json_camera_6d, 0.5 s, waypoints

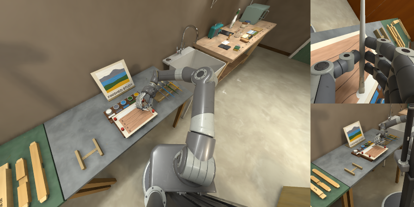R -100 27 780, -42 89 -18, -76 -45 -48, 5, tips 0 -15 175, 30 12 177, 0 13 178, -30 15 178. Base. Camera 778, 0 -58 -81
{"arm": {"position": [-0.100, 0.027, 0.780], "rotation": [0.502, 0.068, -0.862, -0.755, -0.451, -0.475], "gripper": 0.005, "thumb": [0.000, -0.015, 0.175], "index": [0.030, 0.012, 0.177], "middle": [0.000, 0.013, 0.178], "ring": [-0.030, 0.015, 0.178]}, "base": [0.000, 0.000, 0.000]}

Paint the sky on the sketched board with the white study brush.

{"arm": {"position": [-0.058, -0.007, 0.796], "rotation": [0.493, 0.062, -0.868, -0.763, -0.449, -0.466], "gripper": 0.000, "thumb": [0.000, 0.022, 0.152], "index": [0.030, -0.008, 0.168], "middle": [0.000, -0.009, 0.166], "ring": [-0.030, -0.013, 0.164]}, "base": [0.000, 0.000, 0.000]}
